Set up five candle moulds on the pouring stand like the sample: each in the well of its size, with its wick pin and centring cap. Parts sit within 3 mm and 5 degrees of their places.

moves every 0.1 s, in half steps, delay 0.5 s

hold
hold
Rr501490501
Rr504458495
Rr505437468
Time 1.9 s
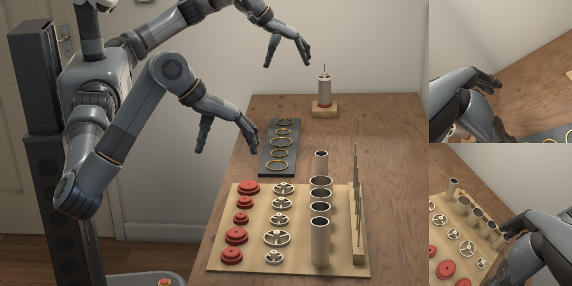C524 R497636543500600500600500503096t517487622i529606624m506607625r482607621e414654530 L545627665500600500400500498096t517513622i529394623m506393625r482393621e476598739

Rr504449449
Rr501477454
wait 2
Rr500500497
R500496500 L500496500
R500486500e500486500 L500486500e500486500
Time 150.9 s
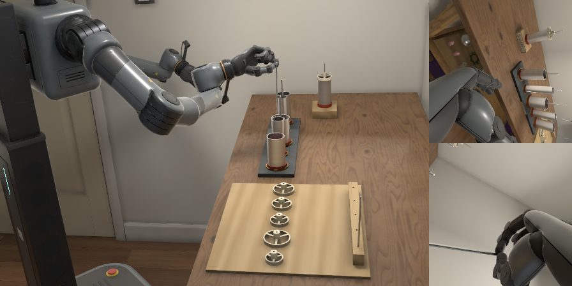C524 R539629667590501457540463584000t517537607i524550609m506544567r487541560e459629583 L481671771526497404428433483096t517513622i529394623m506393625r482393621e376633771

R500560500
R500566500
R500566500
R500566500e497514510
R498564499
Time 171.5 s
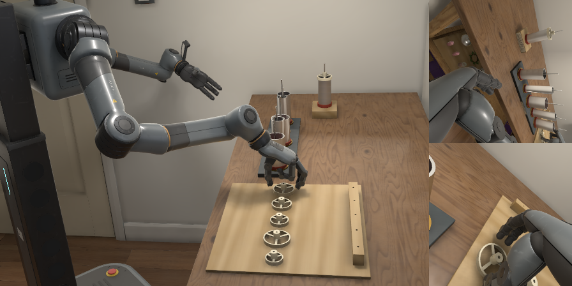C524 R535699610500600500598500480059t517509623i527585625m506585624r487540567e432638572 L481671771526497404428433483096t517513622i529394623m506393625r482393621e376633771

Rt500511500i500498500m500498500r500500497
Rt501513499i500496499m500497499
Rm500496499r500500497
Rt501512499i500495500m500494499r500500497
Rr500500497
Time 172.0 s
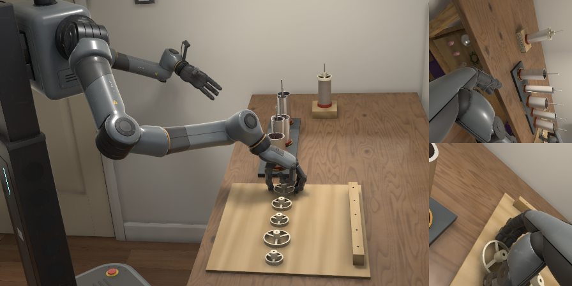C524 R536701610500600500598500480055t517509623i527581625m506581625r487540567e432638573 L481671771526497404428433483096t517513622i529394623m506393625r482393621e376633771

R500500500t501512499r500500497
R500482500
R500458500r500500497
R501432506
R498414512e511470481
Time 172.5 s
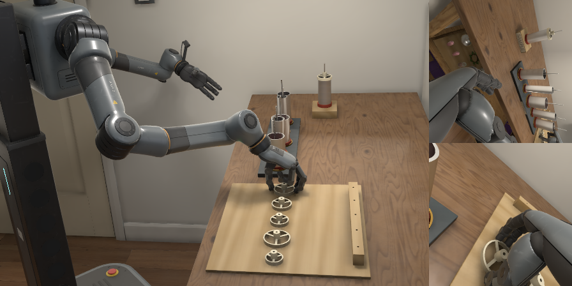C524 R535701610500600500598500480053t517511623i527580625m506581624r487540562e432638573 L481671771526497404428433483096t517513622i529394623m506393625r482393621e376633771

R498404522i500495499r500501499e517468483
R500402531e523474491
R501404545e533482501
R498410558r500501499e542486509
R498418568e550490518
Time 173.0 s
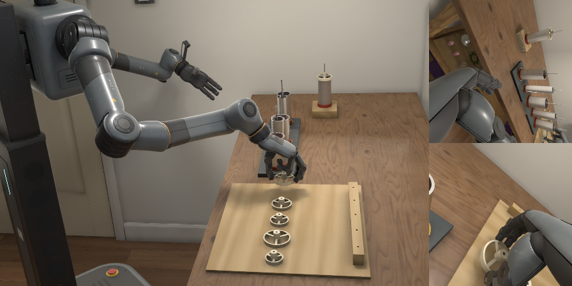C524 R535688612500600500598500480052t517512623i527580625m506581624r487540558e433634570 L481671771526497404428433483096t517513622i529394623m506393625r482393621e376633771

R499428577e555492528
R499442577e557492532
R498454574
R498468566
R498480556
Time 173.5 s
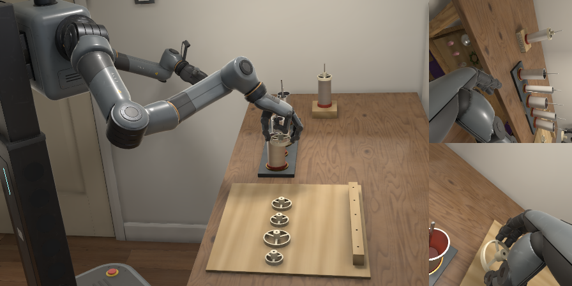C524 R535663625500600500598500480052t517512623i527580624m506581624r487542557e442629570 L481671771526497404428433483096t517513622i529394623m506393625r482393621e376633771

R498500540
R499516523
R501514508
hold
hold
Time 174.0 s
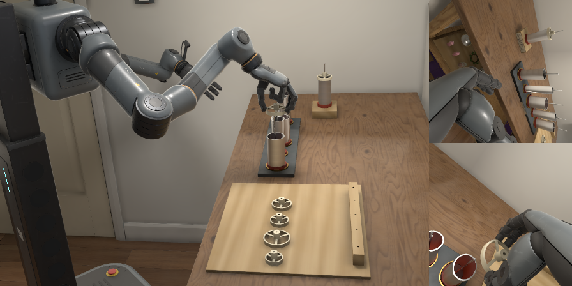C524 R534652643500600500598500480052t517512623i527580624m506581624r487542557e455629579 L481671771526497404428433483096t517513622i529394623m506393625r482393621e376633771

R497500500
hold
R496506505498500499500
R494514508
R495520506498500499500
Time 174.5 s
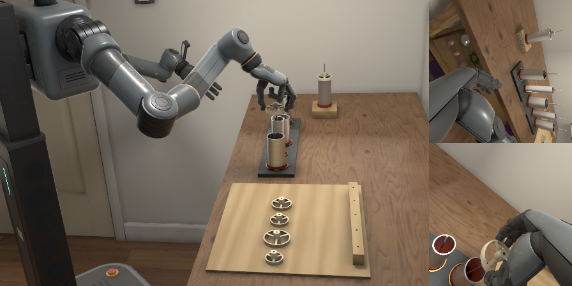C524 R534654646500600500598500480052t517512623i527580624m506581624r487542557e456630581 L481671771526497404428433483096t517513622i529394623m506393625r482393621e376633771

R497526503
R500530500
R500534497500502500500
R500540497
R501546496
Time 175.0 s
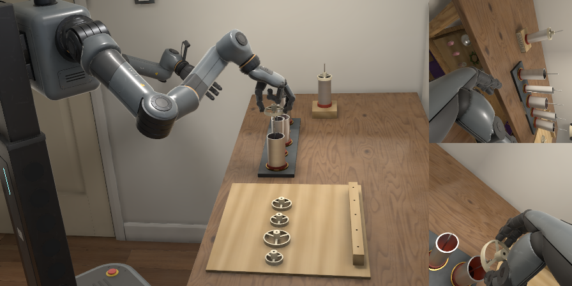C524 R533657648501600499598499480052t517512623i527580624m506581624r487542557e456631581 L481671771526497404428433483096t517513622i529394623m506393625r482393621e376633771

R500550497e490506497
R501546496
R500536497
R500524500
R500516500
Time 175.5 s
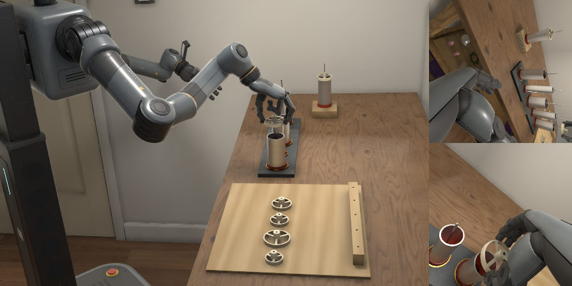C524 R533667647501600499598499480052t517512623i527580624m506581624r487542557e453633582 L481671771526497404428433483096t517513622i529394623m506393625r482393621e376633771

R500510500
hold
R498502499
hold
hold
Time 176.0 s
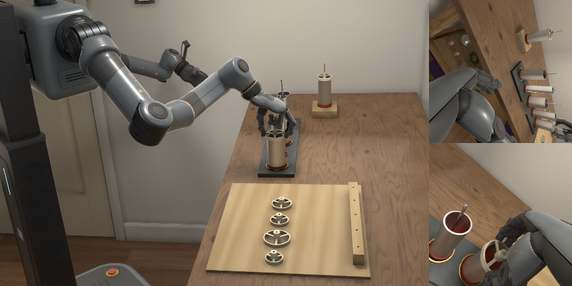C524 R533676647501600499598499479052t517512623i527580624m506581624r487542557e452635582 L481671771526497404428433483096t517513622i529394623m506393625r482393621e376633771

Rt501508500i500496500m500495499r500501500
R500500500t500503500i500499500m500498500
Rt500499500i500501500m500501500r500499500
R500496500t500499500i500501500r500499500
R500480500t500498500i500502500m500502500
R500458500t500498500i500502500m500502500
R498438499t500495500i501506500m500506500r500500502
R499432489t500495500i501506500r500499505
R499470457m500504500r500498506e484478469
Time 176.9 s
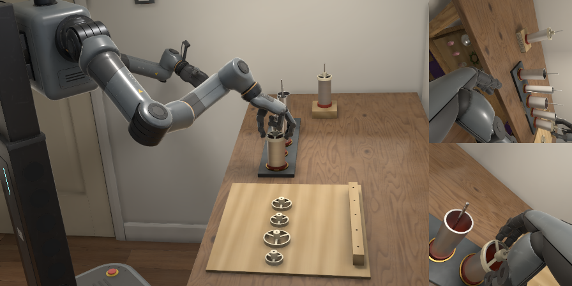C524 R533676647501600499598499479055t517510623i527582624m506583625r487542557e452635581 L481671771526497404428433483096t517513622i529394623m506393625r482393621e376633771

R497516422r500499506
R497542407502500501500r500500505
R497548407
R497550409r500500502
R496550411500500500500
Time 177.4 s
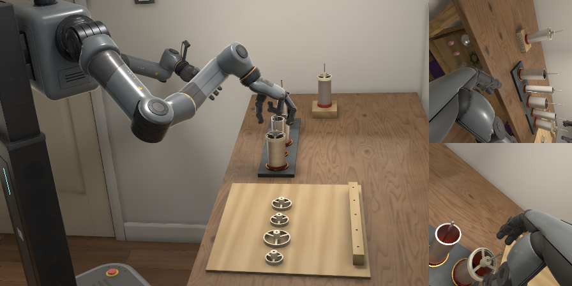C524 R533663643501600499598499480067t517505623i527588624m506589625r487540561e452631578 L481672771526497404428433483096t517513622i529394623m506393625r482393621e376633771

R496550414
R496552414
R495548418500500500500
R496544427e470490483
R497538438
